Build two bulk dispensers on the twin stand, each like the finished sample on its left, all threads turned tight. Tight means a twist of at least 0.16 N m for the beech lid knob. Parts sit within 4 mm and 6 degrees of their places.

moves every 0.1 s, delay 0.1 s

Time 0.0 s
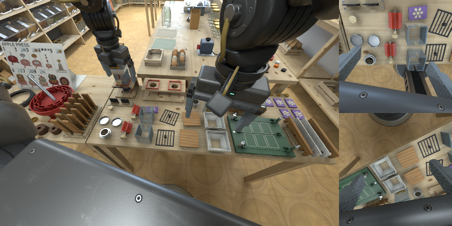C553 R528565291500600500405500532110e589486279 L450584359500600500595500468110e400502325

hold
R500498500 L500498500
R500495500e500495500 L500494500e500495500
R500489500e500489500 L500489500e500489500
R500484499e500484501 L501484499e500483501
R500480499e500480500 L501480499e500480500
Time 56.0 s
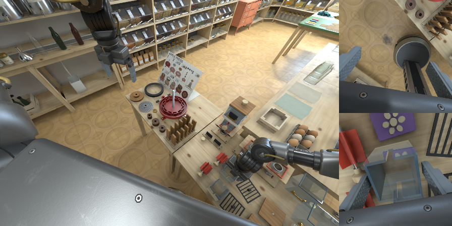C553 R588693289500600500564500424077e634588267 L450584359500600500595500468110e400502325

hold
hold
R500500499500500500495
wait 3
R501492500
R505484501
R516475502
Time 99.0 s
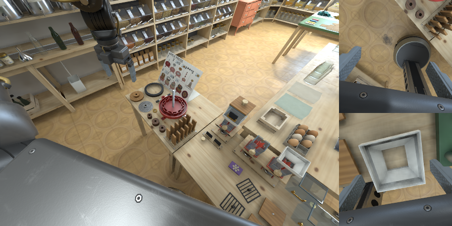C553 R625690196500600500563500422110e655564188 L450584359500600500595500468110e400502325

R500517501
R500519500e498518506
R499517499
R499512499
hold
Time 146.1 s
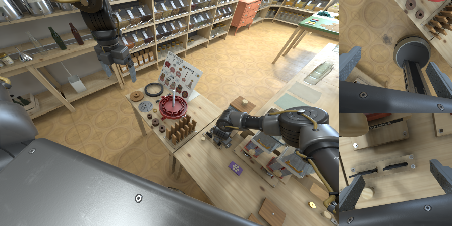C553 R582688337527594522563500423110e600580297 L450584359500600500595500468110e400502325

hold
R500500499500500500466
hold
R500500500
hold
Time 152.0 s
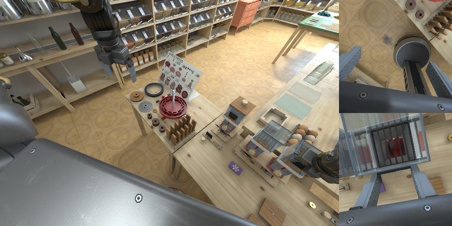C553 R641641286530592525563500423049e659548230 L450584359500600500595500468110e400502325

R500511500
R500510500
R500506500
hold
hold
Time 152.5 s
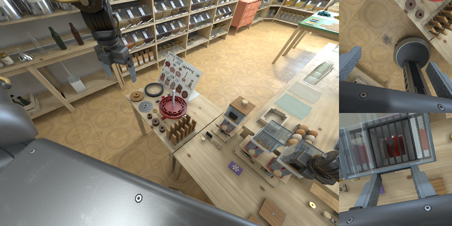C553 R641646286530592525563500423049e659551231 L450584359500600500595500468110e400502325

R500500500500500500517
hold
hold
hold
hold
hold
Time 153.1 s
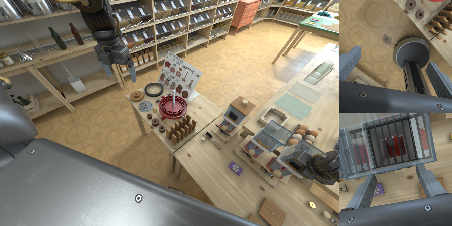C553 R641646286530592525563500423066e659551231 L450584359500600500595500468110e400502325

hold
hold
R498493498
R494487497
R487486501e497489513
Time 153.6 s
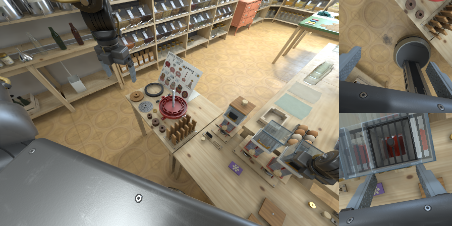C553 R641645285530592525563500423066e658550231 L450584359500600500595500468110e399502325

R480489509
R471498520
R464508529
R462516533
R462519534499500501500
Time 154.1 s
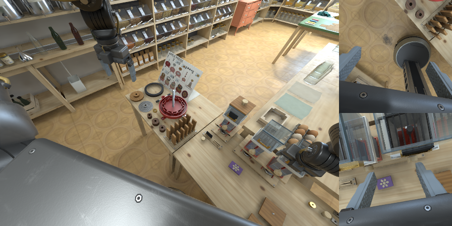C553 R628641293530592525563500423066e653547250 L450583359500600500595500468110e400502325

R464520533e470511553
R465520532500500501500
R465522532500500501500
R465523533
R466524534500500501500
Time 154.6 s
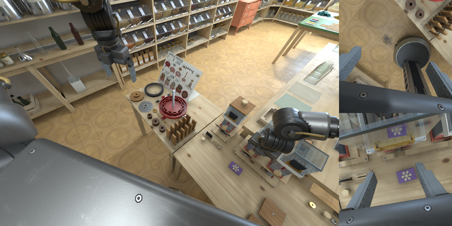C553 R609653310529593523563500422066e636555277 L450584359500600500595500468110e400502325

R466524534499500501500
R467525533499499501500
R467525532500499501500e462519524
R468526532500500501500e462519521
R468526532e461521518
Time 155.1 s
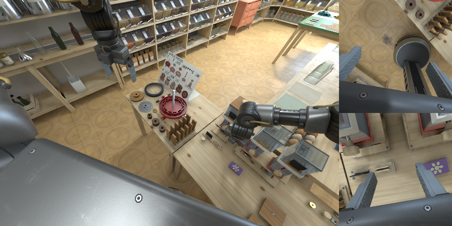C553 R590666328528594522563499423066e616566292 L450584359500600500595500468110e400502325

R469528532500500501500e460522515
R470528532
R473528529
R477526523
R485521515
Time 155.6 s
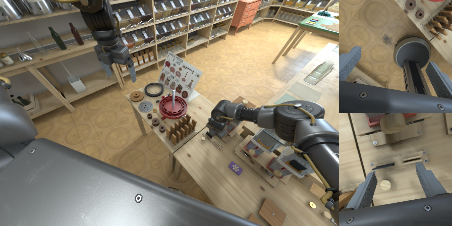C553 R574681345527594521563500422066e593578300 L450584359500600500595500468110e400502325

R493514509
R498507504
hold
hold
R501500500
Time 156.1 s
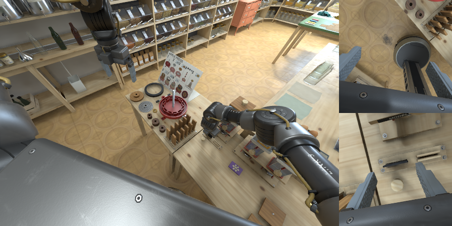C553 R569688350527594522563500422066e584584301 L450584359500600500595500468110e400502325

R501501500500500500496
R502507501
R503513502
R502519501
R502522500
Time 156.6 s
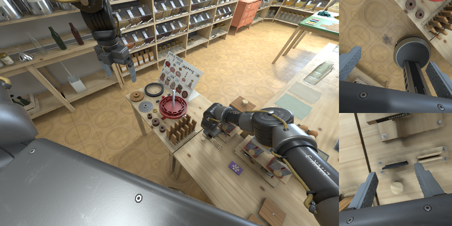C553 R570691350527594522563500422062e583586300 L450584359500600500595500468110e400502325

R500520500
R499515500
R500508500
hold
hold
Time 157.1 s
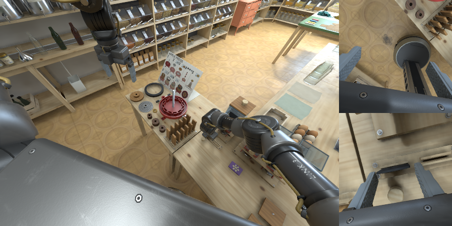C553 R570700350527594521563500422062e578593298 L450584359500600500595500468110e400502325

hold
R500499500500500500483
hold
hold
hold
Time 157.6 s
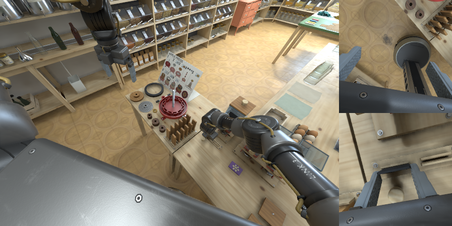C553 R570700351527594521563500423049e578593298 L450584359500600500595500468110e400502325

hold
R500500500500500500495
hold
R500500499
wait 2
R500493500
R501483499
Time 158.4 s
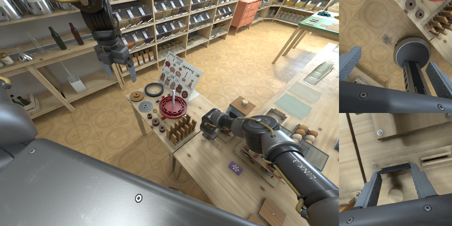C553 R570700350527594521563500422049e578593298 L450584359500600500595500468110e400502325

R507472492
R513465484e538469504
R519459478500500500500
R523457474
R524458472500500499500
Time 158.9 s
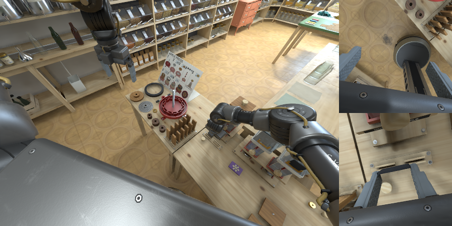C553 R576682343527594522563500423049e593580300 L450584359500600500595500468110e400502325

R525458471
R526459470500500499500
R527459471501500499500e535469485
R528460471e532465484
R529461471500500499500e528457485
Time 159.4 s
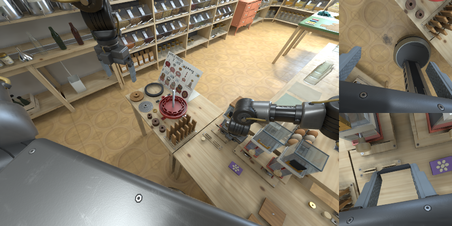C553 R590660328528593524564501423049e615564293 L450584359500600500595500468110e400502325

R530462471500500498500e526460483
R532462471e529465476
R534464472500501499500e532470469
R536468475e532475465
R534479483e527483467
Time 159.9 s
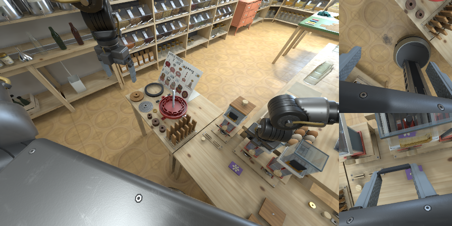C553 R607640313530592525564501423049e632544281 L450584359500600500595500468110e400502325

R530490493
R522501501
R515506506
R507506505500500499500
hold
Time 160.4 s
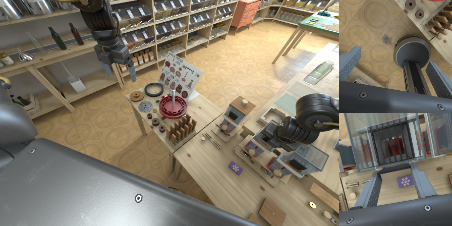C553 R619637312530592525563500423049e642541269 L450584359500600500595500468110e399502325

hold
hold
hold
hold
R501501502
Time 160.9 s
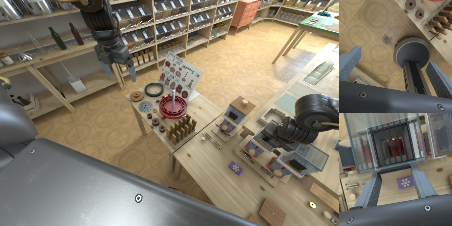C553 R619638312530592525563500423049e642541269 L450584359500600500595500468110e400502325

R501502503
R501506502
R500509500
R500511500
R501512500
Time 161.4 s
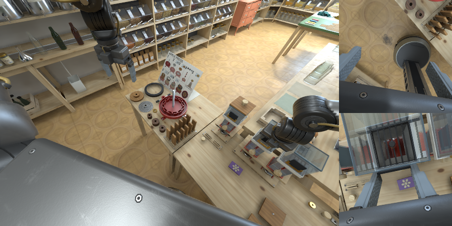C553 R619640313530592525563500423049e642543270 L450584359500600500595500468110e400502325

R501512500
R500510500
R500506500
hold
hold
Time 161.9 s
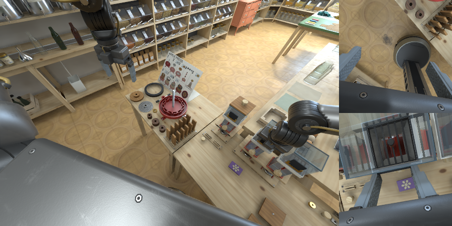C553 R619645313530592525563500423049e642547270 L450584359500600500595500468110e400502325

hold
R501501500500500500540
R501501500500500500540
R501501500500500500540
R500500500500500500540
R500500500500500500530
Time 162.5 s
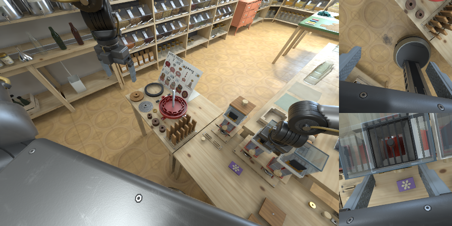C553 R619645313530592525563500423080e642547270 L450584359500600500595500468110e400502325

hold
hold
hold
hold
hold
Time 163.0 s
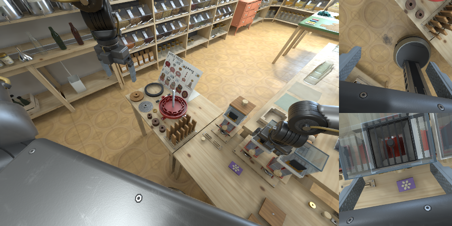C553 R619645313530592525563500423110e642547270 L450584359500600500595500468110e400502325

R497492498
R495486495
R496487487
R498493476500500501500
R503506464499499502500
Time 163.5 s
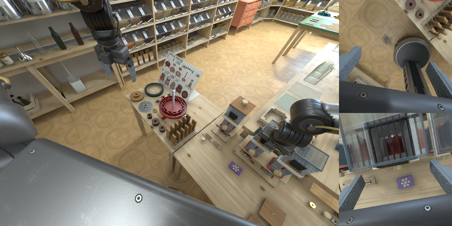C553 R618641310530592525563500423110e642544269 L450584359500600500595500468110e400502325

R507520456497499503500e519512471
R510529452495499505500e521518464 Le500500500
R510532454495498506500e522527453
R509535454494498507500e522531447
R509532457494498508500e516524447
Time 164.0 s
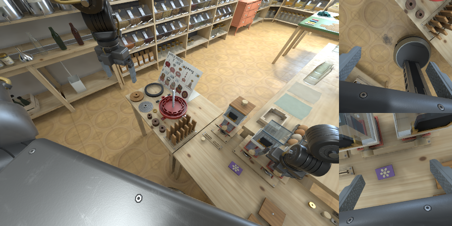C553 R621652288523595520565500424110e652553252 L450584358500600500595500468110e399502325

R510536457493498508500
R510536458493498508500
R510537458493498508500
R510537460494498507500
R510538461495498506500e500516470
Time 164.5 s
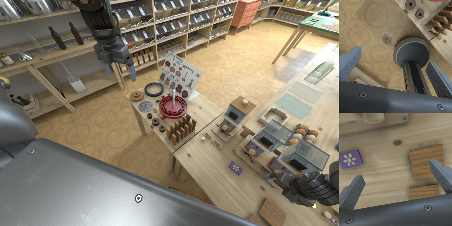C553 R627670265509599508568500427110e658563228 L450583359500600500595500468110e400502325

R510538461495498506500
R509537465497499504500
R508534472498499502500
R506526482
R503518491e497512496
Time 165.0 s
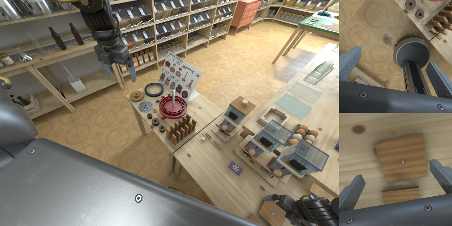C553 R632691246500600500570500429110e658572217 L450584359500600500595500468110e399502325

R501509496
hold
hold
hold
R499505500500500501500
